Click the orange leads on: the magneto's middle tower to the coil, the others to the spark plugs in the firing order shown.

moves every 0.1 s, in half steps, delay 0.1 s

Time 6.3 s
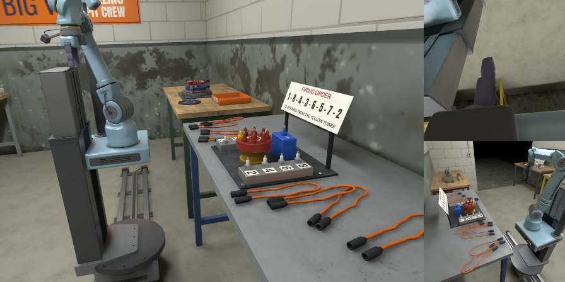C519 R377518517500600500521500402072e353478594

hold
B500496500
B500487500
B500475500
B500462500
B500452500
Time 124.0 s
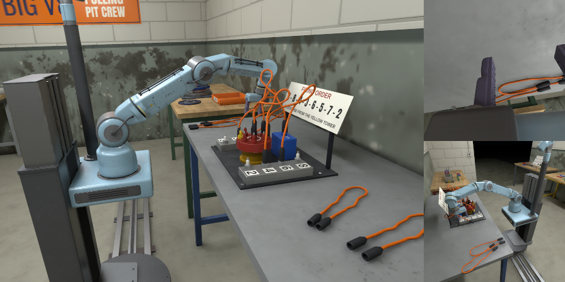C519 R551585581484599506408488463062e486528542

R502502498500500500500
R492504503498498502500
R470508517491492508500
R453514524484482513480
R452518516477474520500
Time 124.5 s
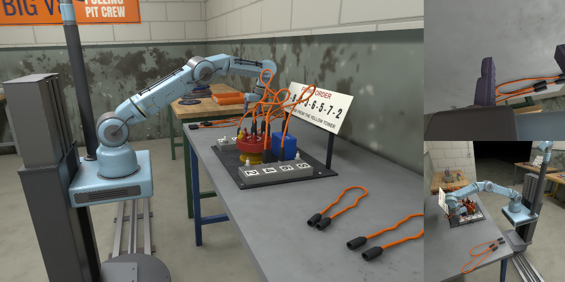C519 R545587584479598499411480458062e485528546

R457526499472470525500
R463542486468468526500
R467552475468468526500
R471558471468468526500
R475552472472470523500
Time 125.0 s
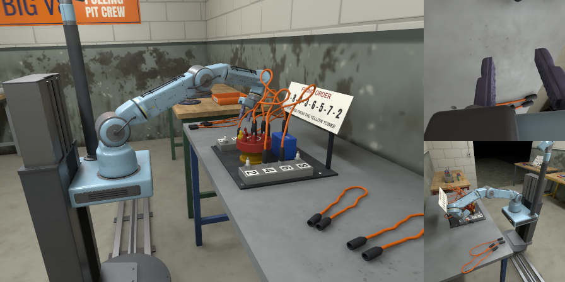C519 R536597581463587467432451446042e485541558

R478542477477476520500
R485528486486484513500
R493514493493492505500
hold
hold
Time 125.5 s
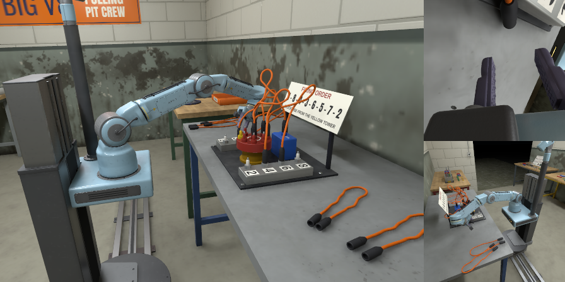C519 R532605577460576448449435444042e485546562

hold
R498512478500504502485e506490477
R495524458500506502500e514480463
R497524458
R499520468500502500500
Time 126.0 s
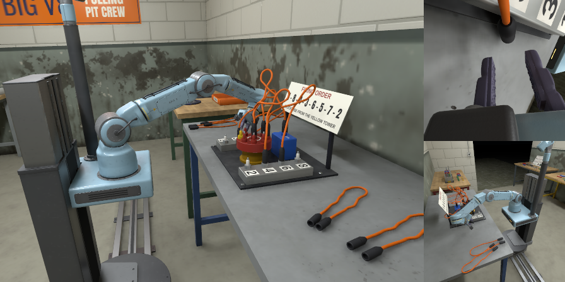C519 R531609570458575450448434446027e487543556

R501520469
R503518471
R499506482
R496496490
R497496492500500500474
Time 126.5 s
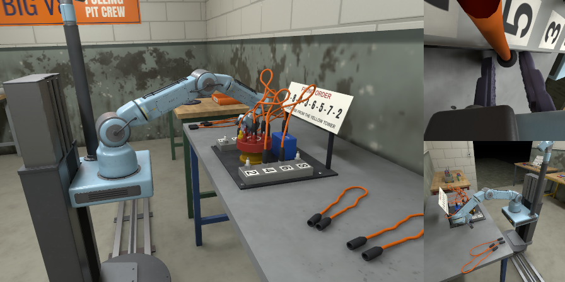C519 R531612565457575450447434446025e488540553

hold
R501500494
hold
hold
hold
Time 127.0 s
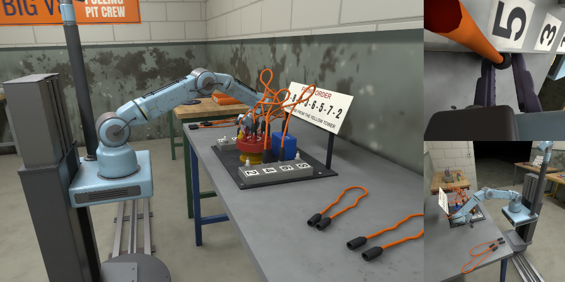C519 R531611564457575450447434446018e488540552

hold
hold
R504474497503490493500
R503448495507480485500
R492432487510472478500
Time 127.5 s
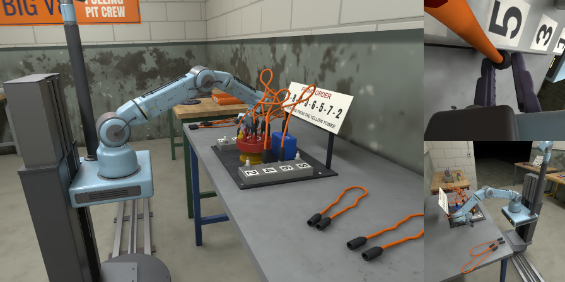C519 R531604563468580449448440439018e485533551

R479434483514468475500
R466442479516466473500
R457454473516464473500
R450460468513462471500
R447458464515462471500e408402437
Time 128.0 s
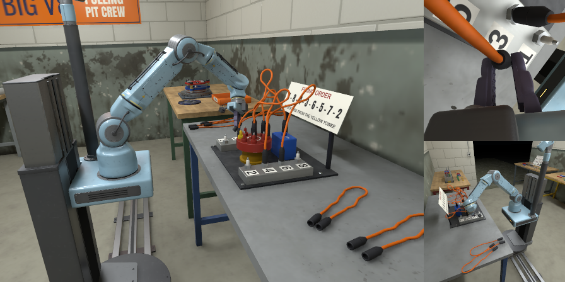C519 R520590556507590457460463416018e465501538

R450460456517460471500e401412432
R456462443517460469500e393422433
R463466429517462469500
R478472410516464473500
R495480399512468478500
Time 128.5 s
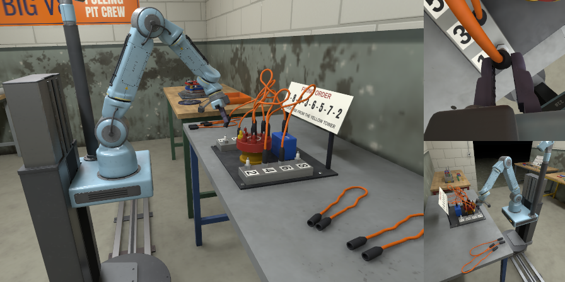C519 R511581536544588481486485402018e437481520

R506486395511472480500
R512488403509476482500
R511486413509478482500
R513484423509480482500
R526472429511478480500
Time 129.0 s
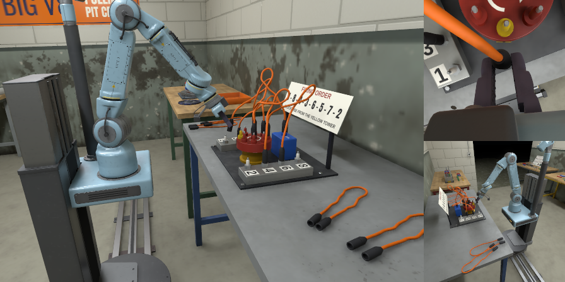C519 R514578513559581498505494400018e426478511

R546456437512474478500
R570454449511476482500e527508477
R589464464506486489500
R584488483503494493500
R560514494
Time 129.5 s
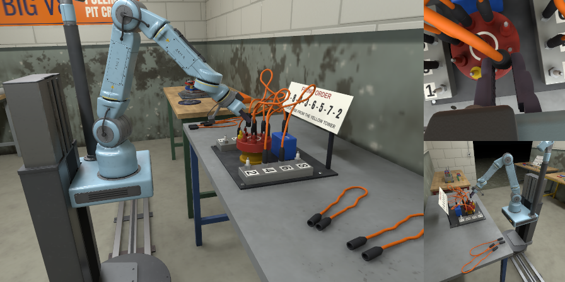C519 R534570501568572515521500402018e435481505

R535518500502500498500
hold
hold
hold
hold
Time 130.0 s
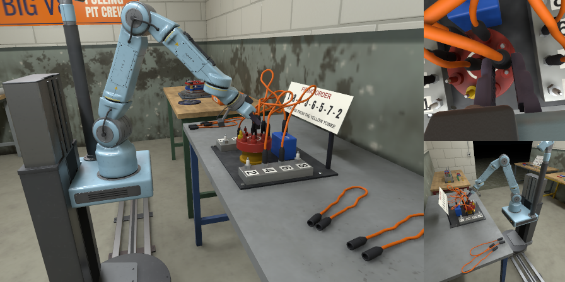C519 R537572501569571515521500402018e440482504

hold
R511500502
R519502505502500498500
R523504506501500496500
R521504504501500496500
R517506503
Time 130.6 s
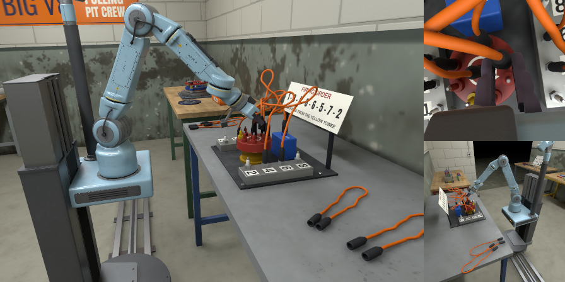C519 R541573503570569515522500402018e443484504

R511510502
R504514501
R500518500
R500518498
R500516500
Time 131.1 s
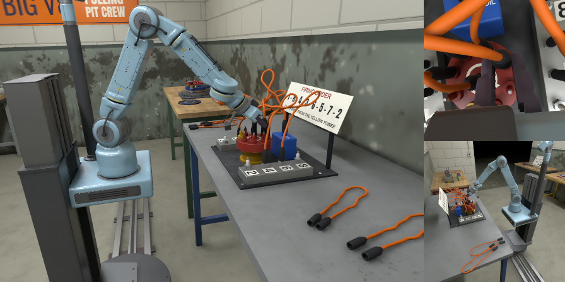C519 R542576503571569516522500402018e447485504

R500518500
R500520500
R500524500502500500500
R500528500
R500532502
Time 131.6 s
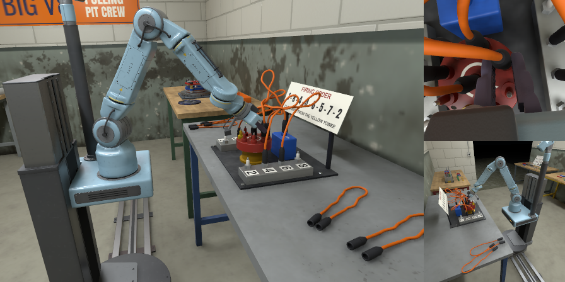C519 R542582503571568516522500402018e450487505

R500538502
R502540502
R502538502
R502522502
R502508502
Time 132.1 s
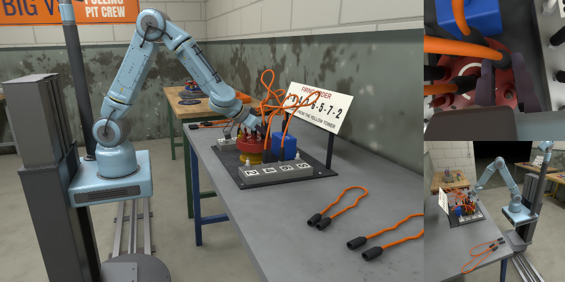C519 R542582503573566516522499402018e451487506

R500502502
R500500502
hold
hold
R500504502502500498500
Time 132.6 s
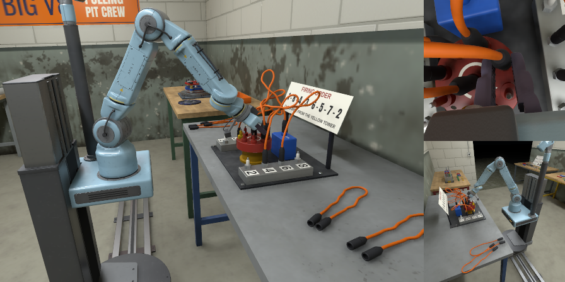C519 R542582503571569516522500402018e450487504

R500512502503500493500
R500528502
R502546502500500500500
R502550502
R502544502
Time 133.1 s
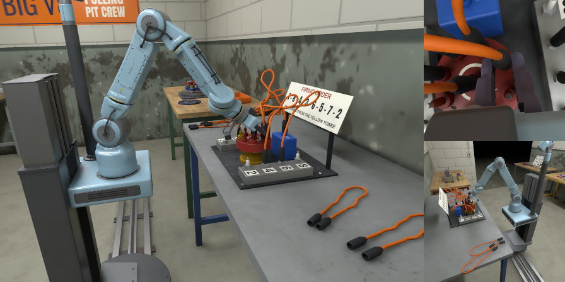C519 R542582503576563516522498402018e453488507

R500518502
R500496502
R501490504
R501486504
hold
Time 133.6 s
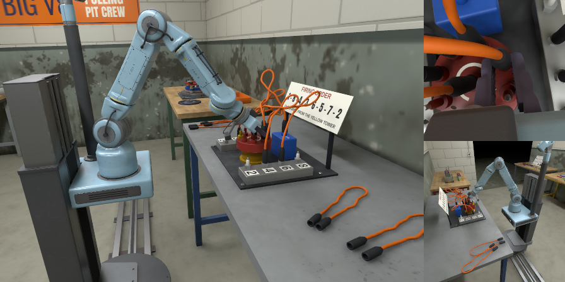C519 R542583502573567516521500402017e451488505

hold
R498498500500500500500
hold
hold
hold
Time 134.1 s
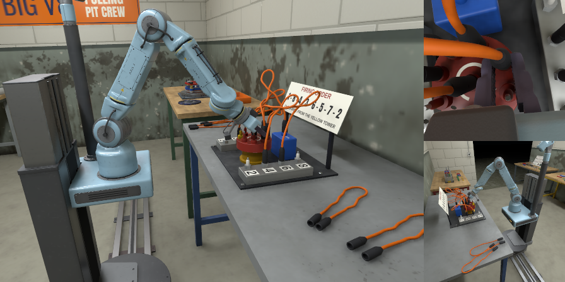C519 R542583502573567516521500402017e451488505

R500500500
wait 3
R500500500500500500510
R500496502500500500507
R500490502500500498500
R500490502500498498500
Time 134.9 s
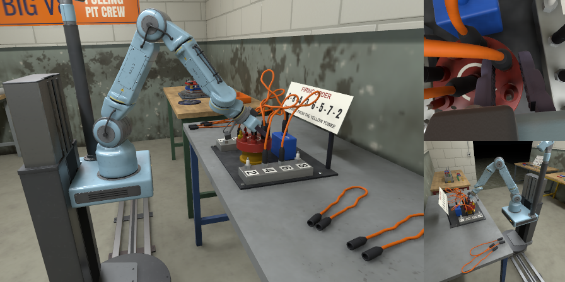C519 R543582503573566516521500402024e451487505

hold
R500500502
R499500506
R486488502
R464470494
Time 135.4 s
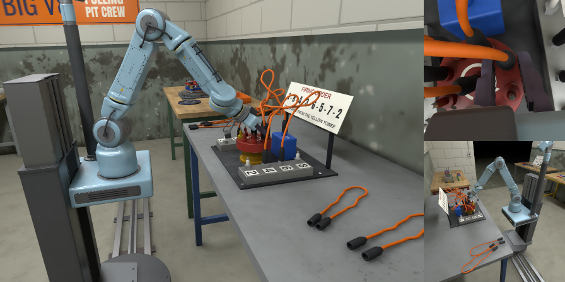C519 R540580503573566516522500402024e449487505

R437464497498502500500
R412470509496504501500
R402486533495504507500
R409506558492504514503
R427520582488502522500
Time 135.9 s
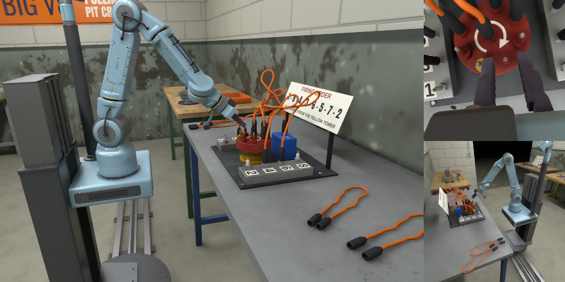C519 R519575509570570511518497402027e428478510

R442526599487500531500
R455528605488500535500
R462530610486500539500
R466530611486500539500
R469528613486500539500
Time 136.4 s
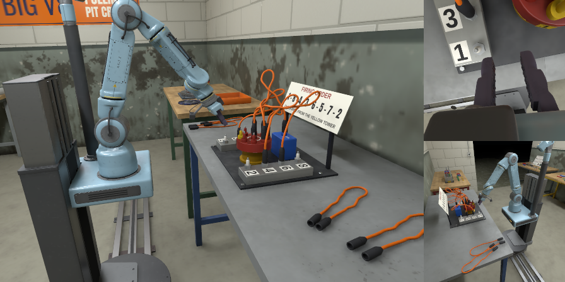C519 R506582538544590501520491402027e429479518

R471528615487500541500
R473526612489500541500
R474526610488500539500
R475524612488498539500
R475524612489498541500
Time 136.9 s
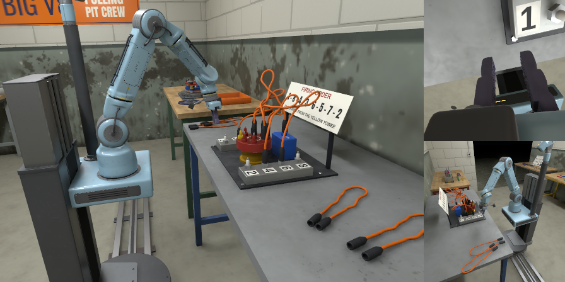C519 R498590572505599488526488404027e446487532

R472524610489500541500
R472522610488500539500
R471520613490500538500
R470518609490502538500e557582573
R470518609492502538500
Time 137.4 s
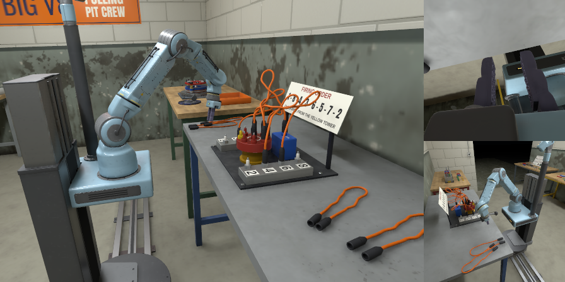C519 R490595600472594479530488405027e464507552

R469516613495504539500
R464512612494506538500
R460506612498508537500
R458502609502510534500
R461498592505510528500
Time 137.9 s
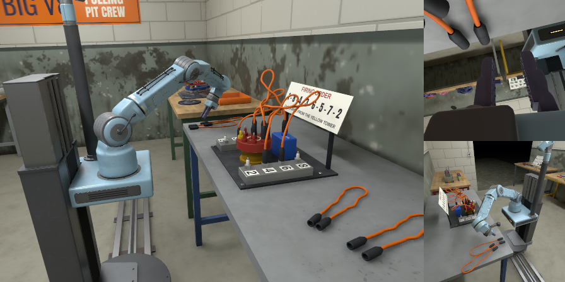C519 R480597631440577479527495404027e470535575

R468498573504510522500
R481496544503506516500
R493498519
hold
hold
